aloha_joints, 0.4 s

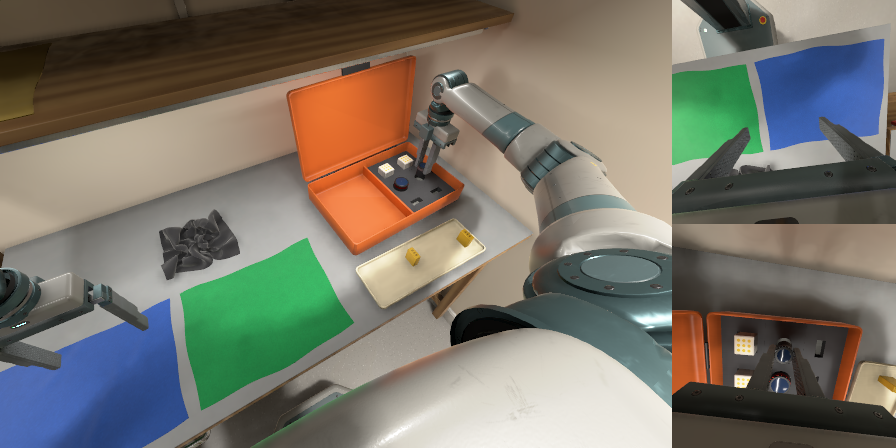R joints 47 58 -39 69 65 -93 -91, 611 -618 871, 1 0 -100, -100 -3 -1, 31. L joints 73 58 -78 134 81 -94 75, 438 268 959, 0 0 -100, 0 100 0, 128. Torso joints 756. Base. Head -28 52. Camera 122 -36 1474, 54 -29 -79, -47 -88 0
[1.267, 1.009, -1.370, 2.337, 1.414, -1.639, 1.306, 1.00, 0.826, 1.006, -0.678, 1.201, 1.142, -1.629, -1.588, 0.24, 0.756, 0.000, 0.000, 0.000, -0.487, 0.909]

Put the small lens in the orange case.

[1.267, 1.009, -1.370, 2.336, 1.414, -1.639, 1.305, 1.00, 0.821, 1.004, -0.678, 1.198, 1.140, -1.621, -1.589, 0.21, 0.756, 0.000, 0.000, 0.000, -0.486, 0.909]
